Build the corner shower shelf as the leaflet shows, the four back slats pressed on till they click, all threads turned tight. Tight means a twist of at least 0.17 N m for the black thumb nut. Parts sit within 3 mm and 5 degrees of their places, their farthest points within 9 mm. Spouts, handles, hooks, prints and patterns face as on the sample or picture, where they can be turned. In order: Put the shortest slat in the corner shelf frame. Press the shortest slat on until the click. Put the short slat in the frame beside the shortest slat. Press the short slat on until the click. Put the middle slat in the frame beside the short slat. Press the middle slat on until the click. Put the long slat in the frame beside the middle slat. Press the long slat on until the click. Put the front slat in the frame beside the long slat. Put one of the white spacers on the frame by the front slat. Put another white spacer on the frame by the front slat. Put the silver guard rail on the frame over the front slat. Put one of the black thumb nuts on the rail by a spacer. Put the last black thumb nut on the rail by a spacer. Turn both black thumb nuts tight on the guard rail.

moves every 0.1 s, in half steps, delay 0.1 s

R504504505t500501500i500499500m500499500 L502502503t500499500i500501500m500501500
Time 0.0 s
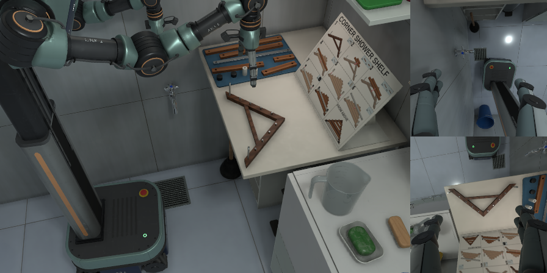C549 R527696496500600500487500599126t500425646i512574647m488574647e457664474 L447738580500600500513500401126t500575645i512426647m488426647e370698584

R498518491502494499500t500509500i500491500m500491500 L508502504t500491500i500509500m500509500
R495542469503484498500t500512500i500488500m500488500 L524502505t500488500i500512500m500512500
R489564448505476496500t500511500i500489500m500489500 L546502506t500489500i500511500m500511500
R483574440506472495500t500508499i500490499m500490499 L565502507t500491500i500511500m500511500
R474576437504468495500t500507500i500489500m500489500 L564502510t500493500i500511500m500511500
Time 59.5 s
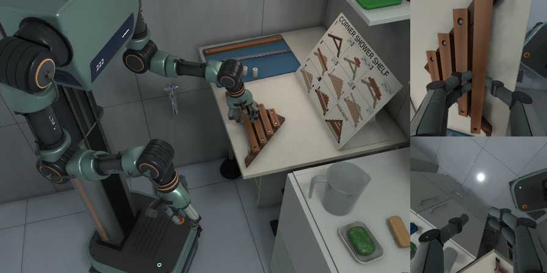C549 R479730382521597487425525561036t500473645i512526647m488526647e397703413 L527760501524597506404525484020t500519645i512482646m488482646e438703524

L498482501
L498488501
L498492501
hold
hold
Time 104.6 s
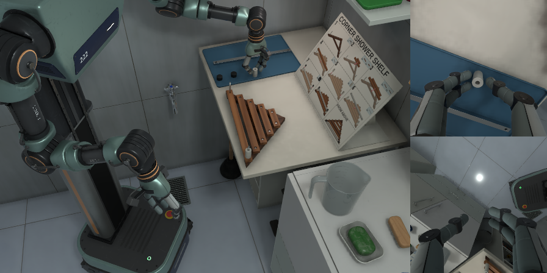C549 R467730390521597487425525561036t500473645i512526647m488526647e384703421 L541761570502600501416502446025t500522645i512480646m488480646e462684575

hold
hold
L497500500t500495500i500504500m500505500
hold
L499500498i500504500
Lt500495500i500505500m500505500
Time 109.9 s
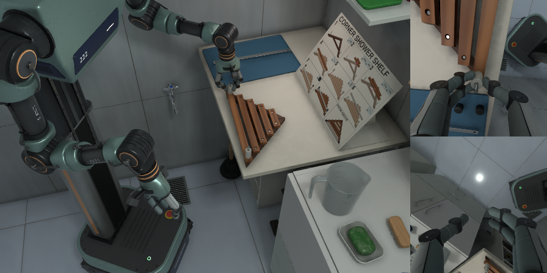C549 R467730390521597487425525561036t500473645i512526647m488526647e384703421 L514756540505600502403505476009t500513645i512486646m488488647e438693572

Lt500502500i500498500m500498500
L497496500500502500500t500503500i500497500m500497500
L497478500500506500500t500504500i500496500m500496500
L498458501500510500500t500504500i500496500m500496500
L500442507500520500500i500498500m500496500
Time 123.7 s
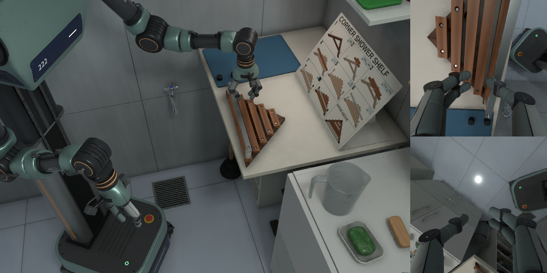C549 R442730385521597487425525561036t500473645i512526647m488526647e360703416 L529748523502600500403502475028t500523645i512478646m488478647e450690540

L515510611502484499500
L495510608500486497500
L481508609500488497500
L467508607502490499500
L459510602
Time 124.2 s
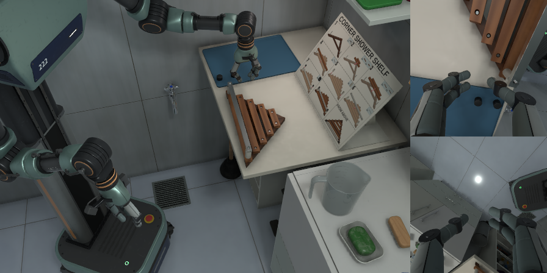C549 R442730385521597487425525561036t500473645i512526647m488526647e360703416 L528751552503600501407503463029t500524645i512477646m488478647e447685559

L454516599500498500500
L455522588
L468532561
L485536526
L495524506
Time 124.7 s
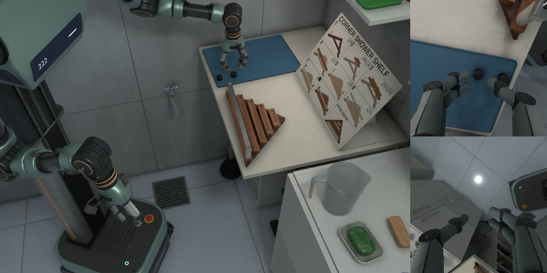C549 R442730385521597487425525561036t500473645i512526647m488526647e360703416 L519759571502600501407503462029t500524645i512477646m488478647e440682572

L497508500
hold
hold
hold
hold
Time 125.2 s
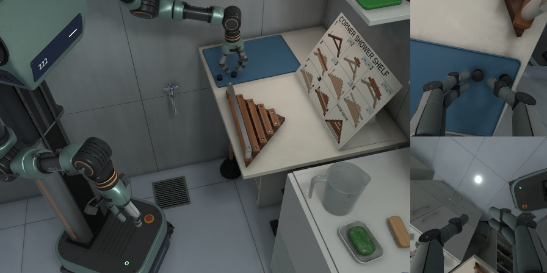C549 R442730385521597487425525561036t500473645i512526647m488526647e360703416 L519760571503600501407503462029t500524645i512477646m488478647e440682571

L499510498
L499522498
L499522498
L497514500
L497506500
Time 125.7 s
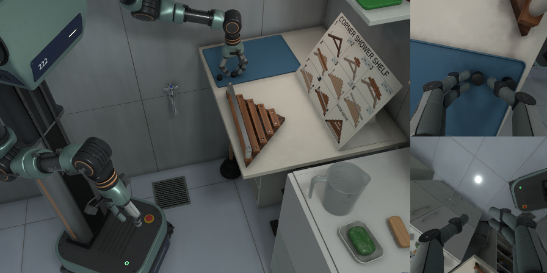C549 R442730385521597487425525561036t500473645i512526647m488526647e360703416 L519765571502600501407503462029t500524645i512477646m488478647e441683569

hold
L497498500
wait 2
L499498498
hold
Lt500496500i500504500m500504500
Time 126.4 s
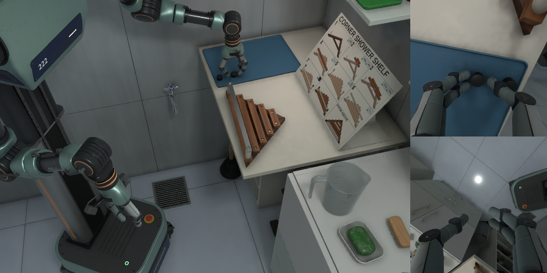C549 R442730385521597487425525561036t500473645i512526647m488526647e360703416 L519765571502600501407503462029t500524645i512477646m488478647e441683568

Lt500489500i500511500m500511500
L497500500t500497499i500502499m500503499
Lt500498500i500502500m500502500
Lt500497499i500502499m500502499
Lt500491498i500507499m500507499
Lt500487496i500510497m500511497
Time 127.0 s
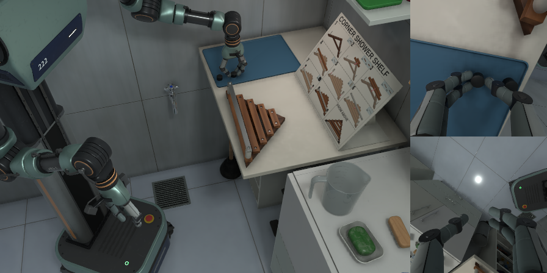C549 R442730385521597487425525561036t500473645i512526647m488526647e360703416 L519765571502600501407503462019t500518645i512482646m488483646e441683568

L498496497t500487495i500510497
L498492497i500510497m500511496
L497474500500502500500
L499452496
L507440472500506500500
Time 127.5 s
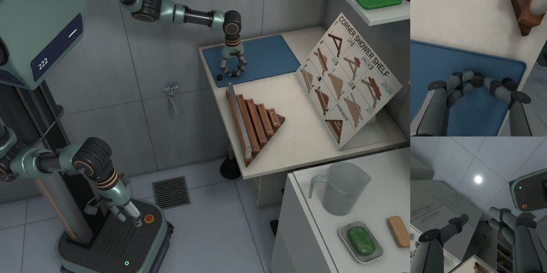C549 R442730385521597487425525561036t500473645i512526647m488526647e360703416 L519762571502600501407503463016t500517645i512484646m488484646e440682570

L516440444500512500500
L527454418500516500500
L532474402500516500500
L534486398500516500500
L532488399500516500500
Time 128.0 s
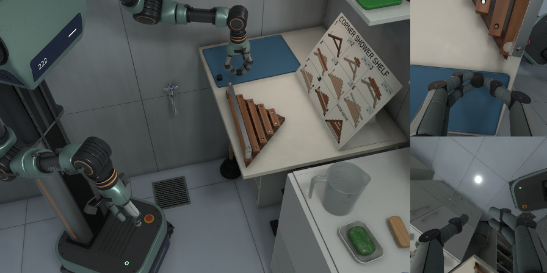C549 R442730385521597487425525561036t500473645i512526647m488526647e360703416 L526752553503600501403503474016t500517645i512484646m488484646e446686559

L528488400500518500500
L523488396500518500500
L517488395500518500500
L512488394500518500500
L506488394500516497500
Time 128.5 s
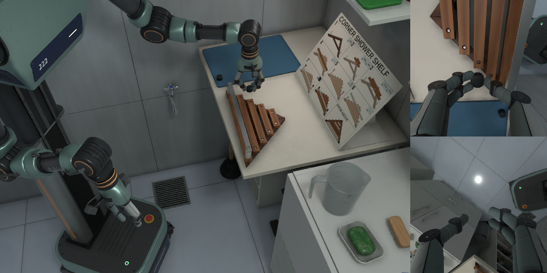C549 R442730385521597487425525561036t500473645i512526647m488526647e360703416 L532749526502600500401502490016t500517645i512484646m488484646e453688538

L502488394500516497500
L496486396500516500500
L492486394500514500500
L487488395500508500500
L486488396
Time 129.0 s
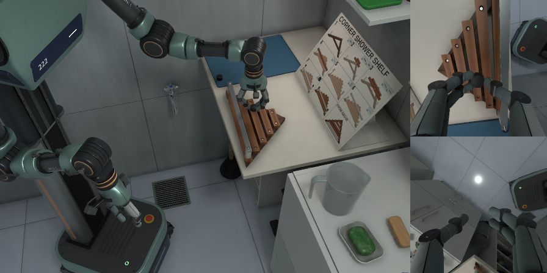C549 R442730385521597487425525561036t500473645i512526647m488526647e360703416 L533746498503600500400503504016t500517645i512484646m488484646e454687518

L480488395
L478486397
L475488399
L477488405
L480492423
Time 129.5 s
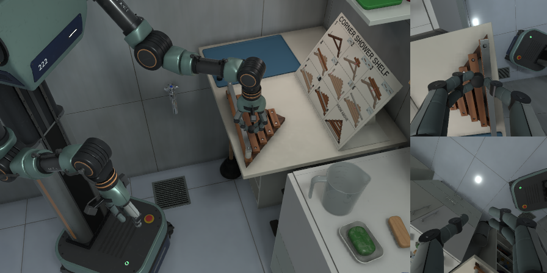C549 R442730385521597487425525561036t500473645i512526647m488526647e360703416 L528744470503600500400503504016t500517645i512484646m488484646e453683500

L486494448
L492502476
L498506494
L498506501
hold
